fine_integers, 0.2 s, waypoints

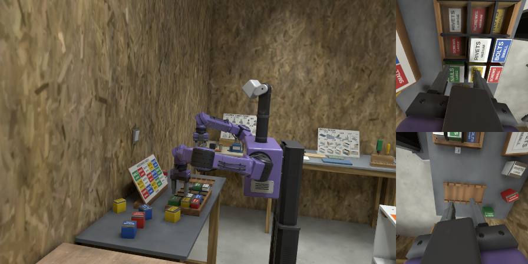R 390 -350 220, 0 0 -100, 99 14 0, 37. L 450 73 92, -1 -1 -100, -96 30 1, 57. Base. Camera 232 1721 682, 8 -98 -16, -99 -9 5
39006,-34965,22013,-20619,-23686,-76,3663,44975,7332,9229,18543,-25167,-34,5748,0,0,0

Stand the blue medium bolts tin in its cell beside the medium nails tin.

39011,-34992,22077,-20651,-23760,-19,3663,58268,20279,8331,11976,-29072,-73,7542,-7,0,-5
